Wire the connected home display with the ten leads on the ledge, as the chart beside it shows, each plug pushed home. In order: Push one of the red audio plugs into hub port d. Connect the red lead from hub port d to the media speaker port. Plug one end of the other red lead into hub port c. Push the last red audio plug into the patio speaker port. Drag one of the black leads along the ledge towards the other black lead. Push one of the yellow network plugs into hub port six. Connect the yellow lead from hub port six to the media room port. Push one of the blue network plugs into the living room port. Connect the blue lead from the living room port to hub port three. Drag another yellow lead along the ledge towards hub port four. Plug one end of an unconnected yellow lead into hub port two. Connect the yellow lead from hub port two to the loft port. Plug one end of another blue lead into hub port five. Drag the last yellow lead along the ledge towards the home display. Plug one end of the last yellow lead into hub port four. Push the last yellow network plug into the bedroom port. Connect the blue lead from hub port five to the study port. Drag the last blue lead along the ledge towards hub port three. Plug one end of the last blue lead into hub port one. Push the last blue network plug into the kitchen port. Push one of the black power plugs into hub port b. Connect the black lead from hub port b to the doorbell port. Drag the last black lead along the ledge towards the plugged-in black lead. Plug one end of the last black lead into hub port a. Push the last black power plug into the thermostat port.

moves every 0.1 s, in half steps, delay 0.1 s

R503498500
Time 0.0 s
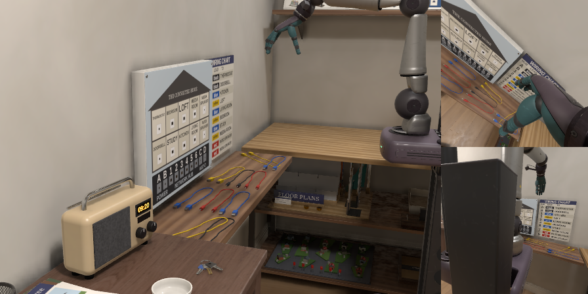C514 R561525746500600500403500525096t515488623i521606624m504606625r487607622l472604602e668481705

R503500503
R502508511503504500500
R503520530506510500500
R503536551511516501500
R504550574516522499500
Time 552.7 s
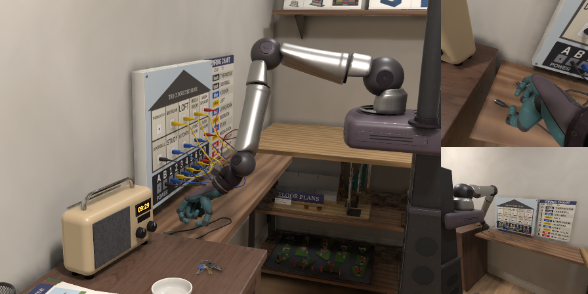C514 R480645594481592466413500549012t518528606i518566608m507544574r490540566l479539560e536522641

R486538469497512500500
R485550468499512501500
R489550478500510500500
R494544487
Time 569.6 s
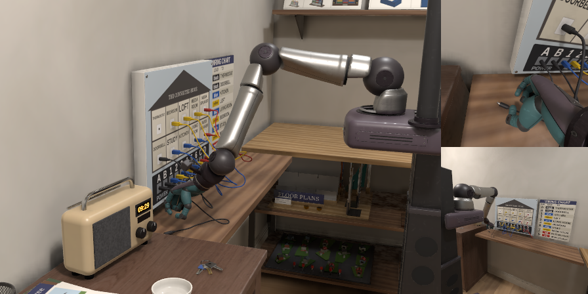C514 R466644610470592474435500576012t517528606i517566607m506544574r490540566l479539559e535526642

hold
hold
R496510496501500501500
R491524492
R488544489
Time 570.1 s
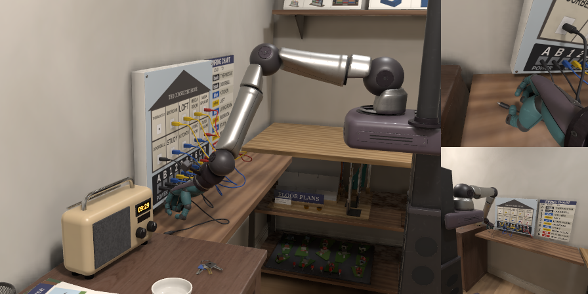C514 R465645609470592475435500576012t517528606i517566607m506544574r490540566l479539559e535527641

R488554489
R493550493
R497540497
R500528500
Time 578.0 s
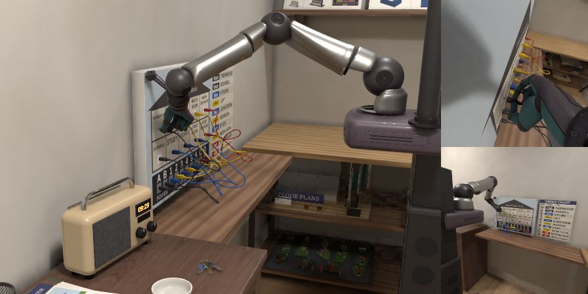C514 R458584641459589518540500592001t517534606i520555608m507545562r490543555l478542550e542503642

Rt502511493i502485490
R497496503t503513492i503484489
Rt503515490i504482487
Rt503517489i505481486
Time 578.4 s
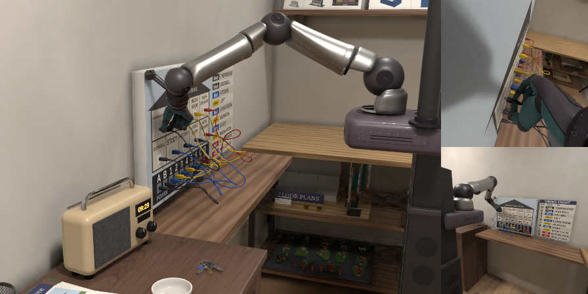C514 R458584641459589518540500592000t517534606i519555608m507545562r490543555l478542550e542503642

hold
R498494504503500500500
R494494505
R494492505
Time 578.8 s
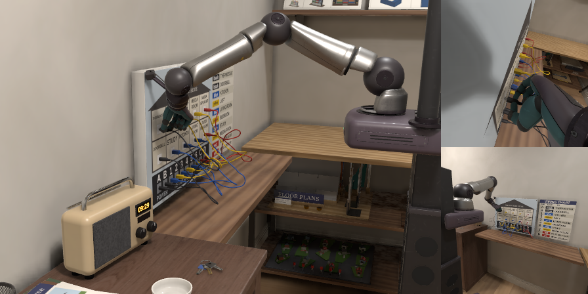C514 R458584641459589518540499592000t517535606i519555608m507545562r490543555l478542550e541503641

hold
hold
hold
R493496507501500504500
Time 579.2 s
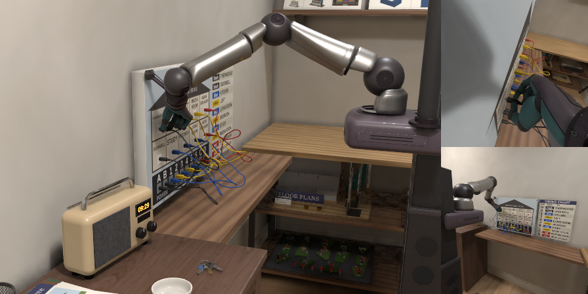C514 R457584641459589519540499592000t517535606i519555608m507545562r490543555l478542550e541503641

R490496506502500506500
R487496509505500509500
R484494509504500510500
R482494510504500510500
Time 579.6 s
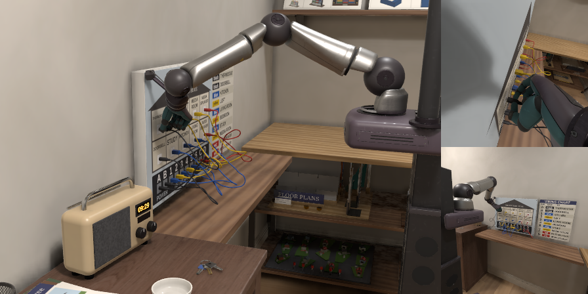C514 R456584641456587521540499592000t516535606i519555608m507545562r490543555l478542550e541504641

R484496509502500509500
hold
R487494506502500506500
hold
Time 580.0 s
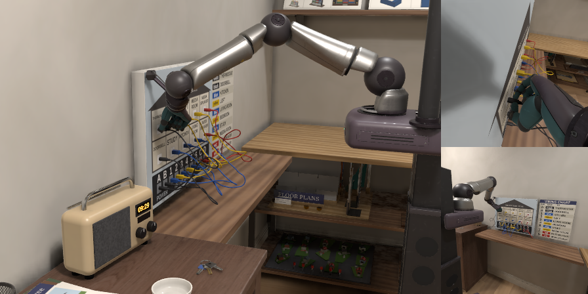C514 R455584642453586522540499592000t515535606i518556609m507545562r490543555l478542550e541504640

hold
R488494508
hold
R494496505
R504496504
R508496503t502509496i502489494
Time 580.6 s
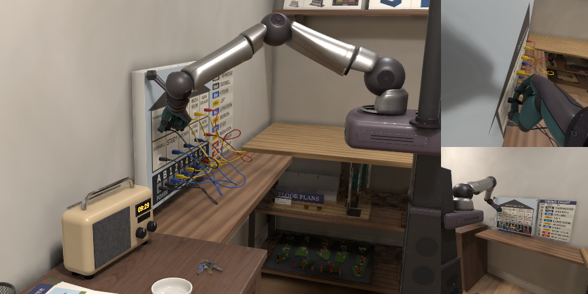C514 R455584642452585522540499592000t515535606i518556609m507545562r490543555l478542550e541503640

Rt499500500i500499500
Rt500498500i500502500
R505498503t499496501i499504500
Rt500493501i499509499m500499503r500499502l500499501
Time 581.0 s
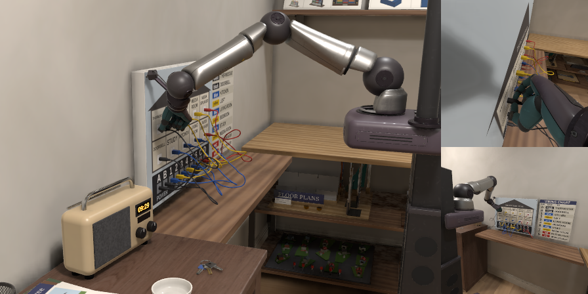C514 R456583642452585522540499592003t515533606i518557609m507545562r490543555l478542550e542502641

Rt501492501i499508499m500499507r500497504l501498505
Rt502496499i500505499m500498507r500498504l501499504
Rt502502499i500501500m500500506r500499507l501499506
R503498500i500499500m500500505r500499505
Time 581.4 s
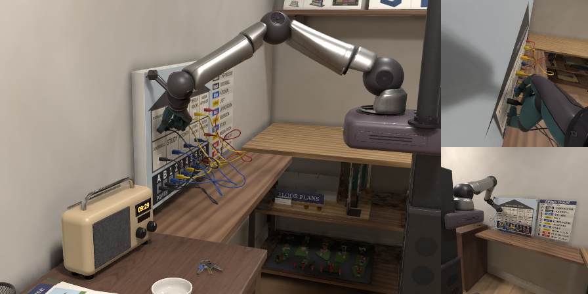C514 R456583642452585522540499592013t516526607i518565608m507543569r490541560l478540554e542502641

Rr500499504l501499504
Rm499500503r500500502l500500502
Rr500500502
Rl500500501
hold
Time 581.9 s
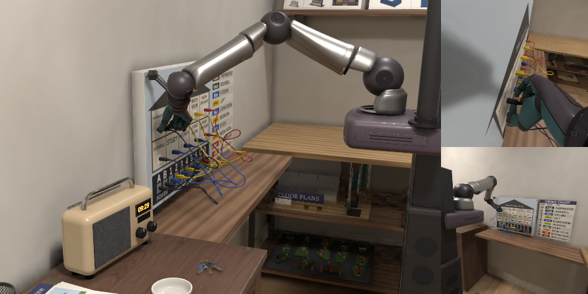C514 R456583642452585522540499592009t517530606i518565608m506543574r490540566l478539560e542502641

hold
R509490498
R515482492
R525468486
R535458479t500494500i500506500
R550446475t498488501i498513500
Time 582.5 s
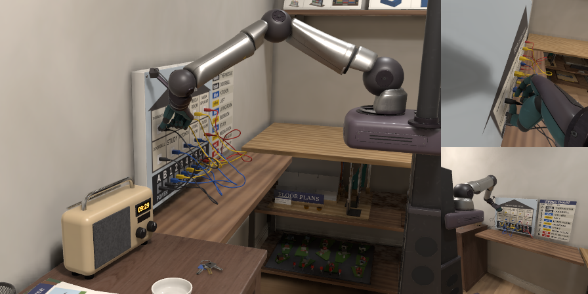C514 R458580640452585522540499592010t517529606i518565608m506543574r490540566l478539560e543498641

R564438473t498488501
R582434472
R598434472t500497500
R611438474
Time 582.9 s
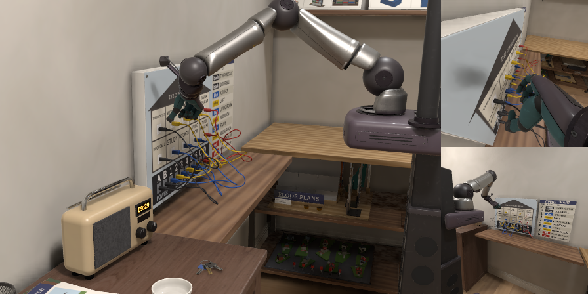C514 R469570635452585522540499592028t515517607i516577608m506543574r490540566l478539560e551487642

R616446474
R613458480
R604466482
R589474485
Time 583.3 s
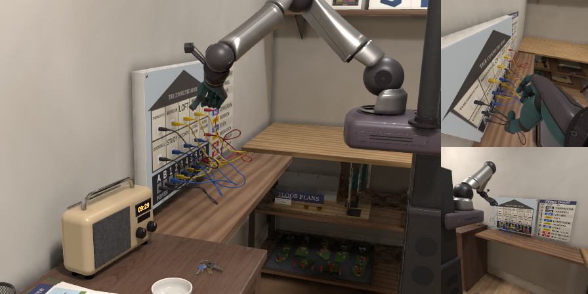C514 R487562630451585522540499592029t516516607i516578608m506543574r490540566l478539560e561475643

R574480487
R559486491
R544490495e521484505
R528494499
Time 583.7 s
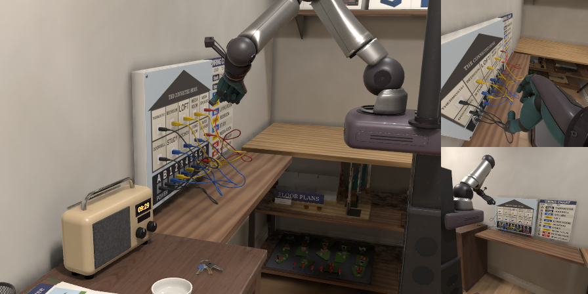C514 R499559628452585522540499592029t516516607i516578608m506543574r490540566l478539560e567470643

hold
hold
hold
hold
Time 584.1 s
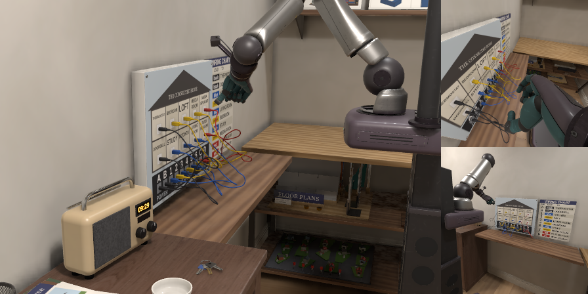C514 R501558628452585522540499592029t516516607i516578608m506543574r490540566l478539560e568469643

hold
hold
hold
hold
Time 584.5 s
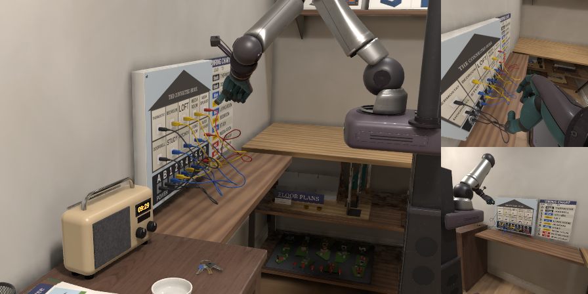C514 R501558628452585522540499592029t516516607i516578608m506543574r490540566l478539560e568469643

hold
hold
hold
hold
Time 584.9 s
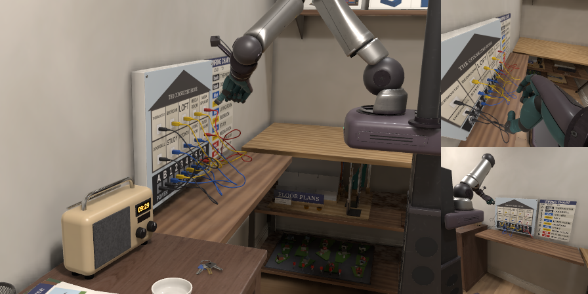C514 R501558628452585522540499592029t516516607i516578608m506543574r490540566l478539560e568469643

done
